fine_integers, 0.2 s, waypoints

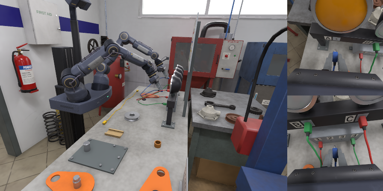R 616 140 125, 57 -1 -82, -2 -100 0, 15. L 631 356 181, 57 2 -82, 3 -100 0, 15. Base. Camera 781 -970 490, -25 90 -36, 96 28 4
61626,13956,12502,29879,-265,9396,1470,63090,35573,18105,-29868,-436,-9395,1470,0,0,0

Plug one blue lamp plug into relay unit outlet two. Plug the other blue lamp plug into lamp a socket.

61937,14440,8104,30005,-41,9417,0,63506,35594,16983,-29935,-181,-9399,0,-13,0,-1
